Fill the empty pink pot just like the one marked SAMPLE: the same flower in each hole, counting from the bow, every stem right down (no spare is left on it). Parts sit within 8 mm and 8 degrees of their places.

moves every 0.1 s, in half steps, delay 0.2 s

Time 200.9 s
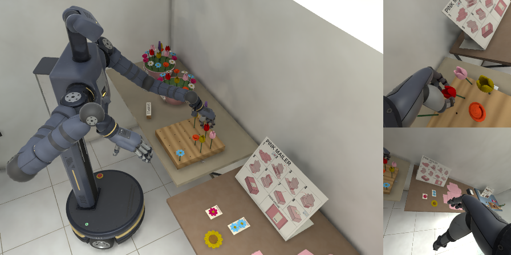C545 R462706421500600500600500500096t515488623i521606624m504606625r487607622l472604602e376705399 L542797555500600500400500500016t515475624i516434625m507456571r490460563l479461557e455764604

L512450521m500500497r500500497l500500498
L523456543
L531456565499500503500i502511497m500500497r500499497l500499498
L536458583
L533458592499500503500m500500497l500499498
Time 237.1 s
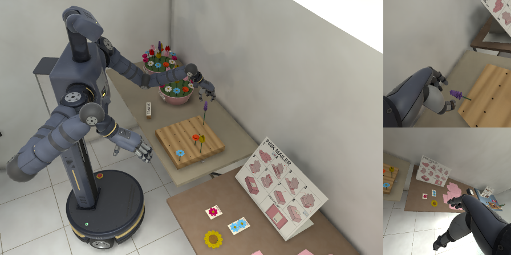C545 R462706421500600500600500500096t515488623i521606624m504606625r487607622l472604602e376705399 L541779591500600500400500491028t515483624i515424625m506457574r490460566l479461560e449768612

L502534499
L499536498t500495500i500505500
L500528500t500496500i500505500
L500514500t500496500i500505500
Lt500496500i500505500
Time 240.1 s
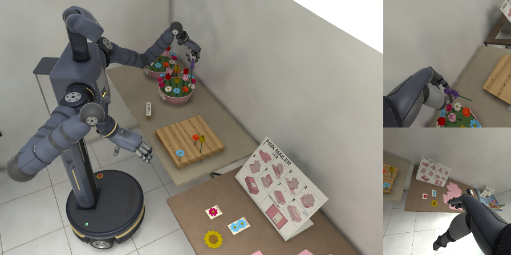C545 R462706421500600500600500500096t515488623i521606624m504606625r487607622l472604602e376705399 L515738636500600500400500491006t515468624i516441625m506455563r490457556l478458551e439747650

L449468590e407434576
L449478590e411446558
L450500588e423486529
L454530582e444526504
L470566556
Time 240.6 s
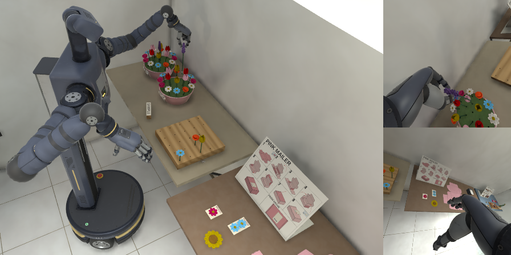C545 R462706421500600500600500500096t515488623i521606624m504606625r487607622l472604602e376705399 L501729661500600500400500491006t515468624i516441625m506455563r490457556l478458551e416734668

L487594528
L495598510
L498586501
R500500500 L497566499
L498546501
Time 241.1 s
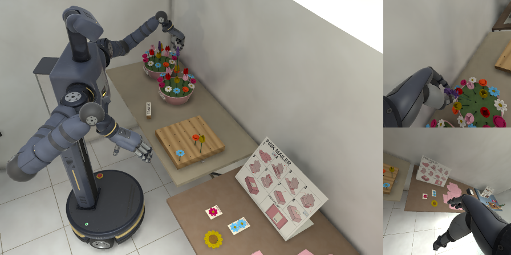C545 R462706421500600500600500500096t515488623i521606624m504606625r487607622l472604602e376705399 L495750671500600499400500492006t515468624i516441625m506455563r490457556l478458551e407749662

L500524500
R500500500
L501500497
hold
hold
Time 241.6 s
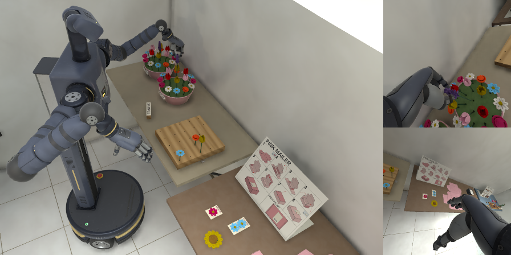C545 R462706421500600500600500500096t515488623i521606624m504606625r487607622l472604602e376704399 L495758671500600500400500491006t515468624i516441625m506455563r490457556l478458551e405753660

hold
hold
L500518500499500498500
L502534499
L500536500
L500530500
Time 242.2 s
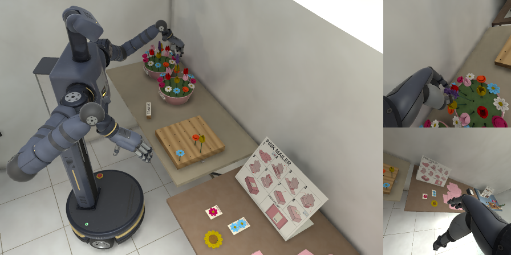C545 R462706421500600500600500500096t515488623i521606624m504606625r487607622l472604602e376705399 L495761671500600499400500491006t515468624i516441625m506455563r490457556l478458551e404755659

L500520500
L500512500
L500510500498500501500
L500508500
L500504500
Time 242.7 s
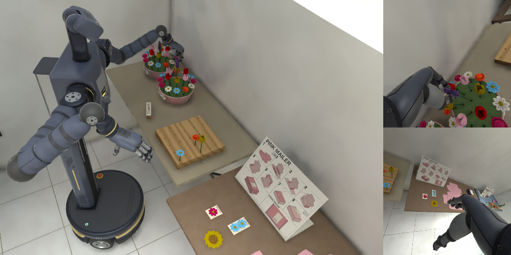C545 R462706421500600500600500500096t515488623i521606624m504606625r487607622l472604602e376704399 L495767671500600499400500491006t515468624i516441625m506455563r490457556l478458551e403757657

hold
hold
hold
L500514500
L500530500
L500534500
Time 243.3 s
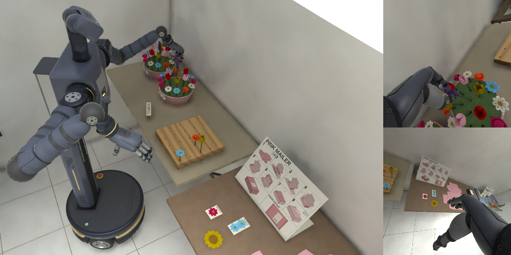C545 R462706421500600500600500500096t515488623i521606624m504606625r487607622l472604602e376704399 L495768671500600499400500491006t515468624i516441625m506455563r490457556l478458551e403758656

L500530500
L500524500
L498518501
hold
L500502500
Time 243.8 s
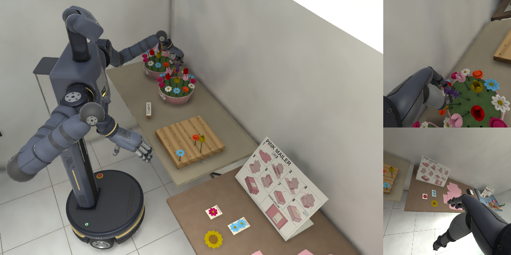C545 R462706421500600500600500500096t515488623i521606624m504606625r487607622l472604602e376704399 L495776671500600499400500492006t515468624i516441625m506455563r490457556l478458551e401761654

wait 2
Lt501494498i501505498
Lt500501500i500501500
Lt500502500i500499500
Lt500503500i500498500
Lt500503500i499496500
Lt500507500i499491500m500500502r500501502l500501501
Lt500514500i499484500m500503504r500503503l501503503
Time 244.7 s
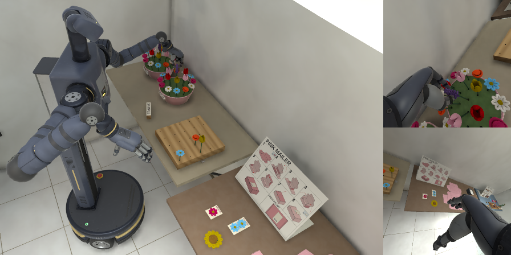C545 R462706421500600500600500500096t515488623i521606624m504606625r487607622l472604602e376705399 L495777671500600499400500491010t515471624i516439625m506455563r490457556l478458551e401761654

Lt500518500i500481500m500500505r500502506l500501504
Lt500513500m500500506r500501504l501501503
Lm500500506r500500503l501500506
Lm500500505r500500502
Li500499500m500500504r500500502
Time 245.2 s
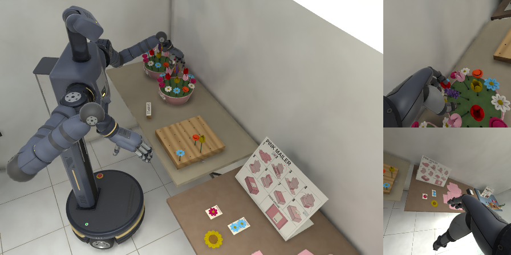C545 R462706421500600500600500500096t515488623i521606624m504606625r487607622l472604602e376705399 L495777671500600499400500491039t515490624i515417626m506456569r490460561l478460555e401761654

Lr500500502l500500501
Lr500500502
L500498500r500500502
L500496500
L500486500
L500476500
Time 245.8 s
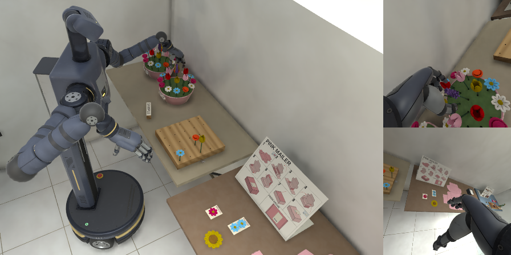C545 R462706421500600500600500500096t515488623i521606624m504606625r487607622l472604602e376704399 L495777671500600499400500491040t515491624i515416626m506456574r490460565l479461559e401761654

L498460501
L496440500
L477432496
L447440490
L422454487
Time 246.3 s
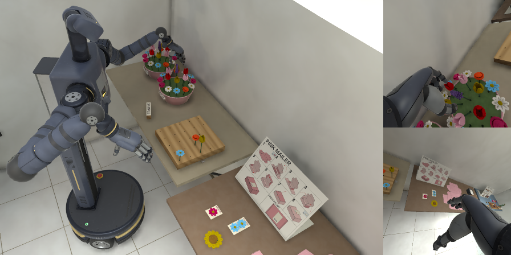C545 R462706421500600500600500500096t515488623i521606624m504606625r487607622l472604602e376704399 L494766671501600499400500491040t515491624i515416626m506456574r490460566l479461559e402757658

L409470486
L406484485501500502500
L404494485e439522474
L404504485e422514474
L406512485e408506473
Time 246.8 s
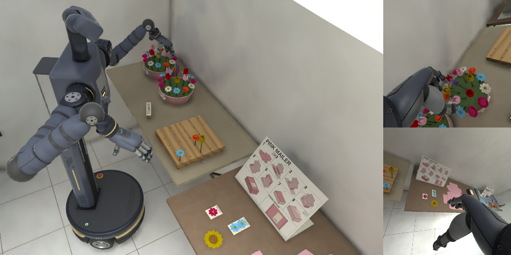C545 R462706421500600500600500500096t515488623i521606624m504606625r487607622l472604602e376704399 L471756667501600500400501491040t515491624i515416626m506456574r490460566l479461559e388761653

L411516485501500502500e416510466
L422520487e423506461
L441520491e431500466
L457518493e452502471
L473514497
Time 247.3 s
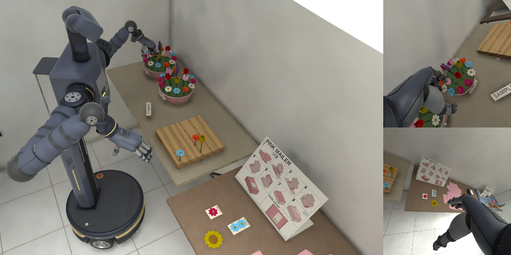C545 R462706421500600500600500500096t515488623i521606624m504606625r487607622l472604602e376705399 L448760663501600500400501491040t515491624i515416626m506456574r490460566l479461559e366763643

L489506500
hold
R500500500
hold
hold
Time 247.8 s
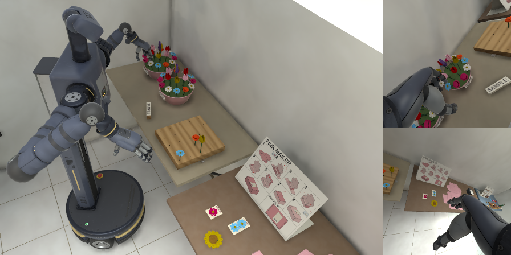C545 R462706421500600500600500500096t515488623i521606624m504606625r487607622l472604602e376705399 L443762662500600500400500491040t515491624i515416626m506456574r490460566l479461559e363764641

hold
hold
hold
hold
hold
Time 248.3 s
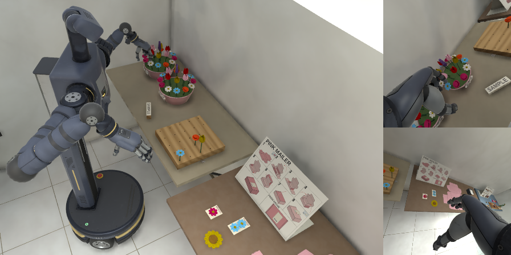C545 R462706421500600500600500500096t515488623i521606624m504606625r487607622l472604602e376705399 L443762662500600500400500491040t515491624i515416626m506456574r490460566l479461559e363764641

hold
hold
hold
hold
hold
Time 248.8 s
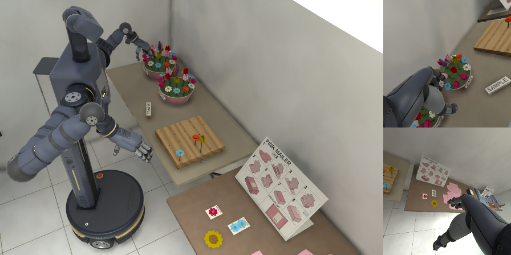C545 R462706421500600500600500500096t515488623i521606624m504606625r487607622l472604602e376705399 L443762662500600500400500491040t515491624i515416626m506456574r490460566l479461559e363764641

done
